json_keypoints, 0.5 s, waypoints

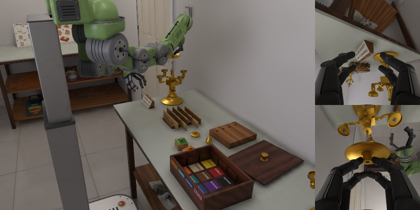R 588 331 1108, 4 67 -74, -100 5 0, 16, tips 18 -16 146, 18 16 146, -18 6 142, -18 -6 142. L 404 432 873, 30 -60 -74, 89 45 0, 58, tips 18 37 147, 18 -37 146, -18 -37 147, -18 37 146. Base. Camera -123 -1127 1495, 35 84 -42, 92 -40 -2
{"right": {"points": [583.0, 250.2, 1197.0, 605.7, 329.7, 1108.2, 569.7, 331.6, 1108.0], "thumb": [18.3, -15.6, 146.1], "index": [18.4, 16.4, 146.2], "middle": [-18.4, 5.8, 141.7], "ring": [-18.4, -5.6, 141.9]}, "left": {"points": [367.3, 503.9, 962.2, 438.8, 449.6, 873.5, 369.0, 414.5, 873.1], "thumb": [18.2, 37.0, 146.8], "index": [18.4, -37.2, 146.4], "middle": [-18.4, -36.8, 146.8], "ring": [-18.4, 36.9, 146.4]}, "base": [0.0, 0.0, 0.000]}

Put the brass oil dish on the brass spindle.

{"right": {"points": [583.0, 251.0, 1171.5, 598.3, 330.7, 1082.5, 576.9, 331.9, 1082.4], "thumb": [18.3, 0.0, 139.7], "index": [18.4, -5.6, 136.8], "middle": [-18.4, -4.3, 136.3], "ring": [-18.4, 3.9, 137.5]}, "left": {"points": [367.2, 503.7, 962.4, 438.6, 449.4, 873.7, 369.0, 414.4, 873.3], "thumb": [18.2, 36.9, 146.8], "index": [18.4, -37.6, 146.4], "middle": [-18.4, -37.0, 146.8], "ring": [-18.4, 36.9, 146.3]}, "base": [0.0, 0.2, 0.000]}
